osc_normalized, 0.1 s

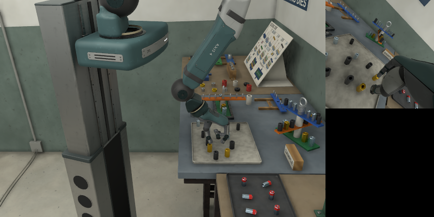R 336 105 67, 2 2 -100, 96 28 2, 15, tips 15 26 124, 15 68 126, 6 43 74. Base. Camera 507 -787 662, -34 82 -46, 93 36 -4

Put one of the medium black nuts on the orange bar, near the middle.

[0.005, -0.044, -0.013, 0.015, 0.009, -0.063, 0.68, 0.000, 0.000, 0.000, 0.000, 0.000, 0.000, 0.000, 0.000, 0.000, 0.000, 0.000, 0.000]
